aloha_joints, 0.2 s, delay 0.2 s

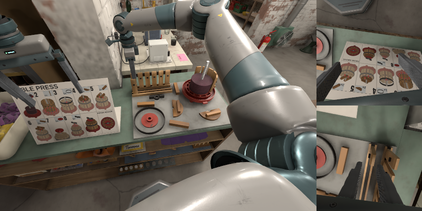R joints 106 23 -112 74 -72 80 -30, 721 -164 190, -1 0 -100, 97 -25 -1, 33. L joints 112 35 -88 111 -68 97 -103, 520 145 334, 0 0 -100, 0 100 0, 128. Torso joints 668. Base. Camera 126 -33 609, 58 -28 -76, -44 -90 0
[1.954, 0.619, -1.537, 1.938, -1.189, 1.694, -1.793, 1.00, 1.845, 0.408, -1.951, 1.286, -1.248, 1.397, -0.517, 0.26, 0.668, 0.000, 0.000, 0.000]

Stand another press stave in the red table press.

[1.953, 0.619, -1.537, 1.938, -1.189, 1.693, -1.794, 1.00, 1.828, 0.378, -1.952, 1.249, -1.254, 1.382, -0.491, 0.26, 0.668, 0.000, 0.000, 0.000]
